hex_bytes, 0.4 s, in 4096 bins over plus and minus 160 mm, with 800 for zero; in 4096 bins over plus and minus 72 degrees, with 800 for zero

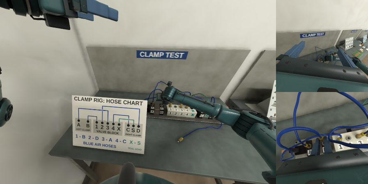R 182 442 519, 9 75 65, 99 -2 -11, 13. L -103 -23 317, 66 18 73, 74 3 -67, 110. Base. Camera 579, 0 58 81, 100 0 0

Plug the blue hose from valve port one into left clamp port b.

75B800881800800800FFD800800800800800800000800800800
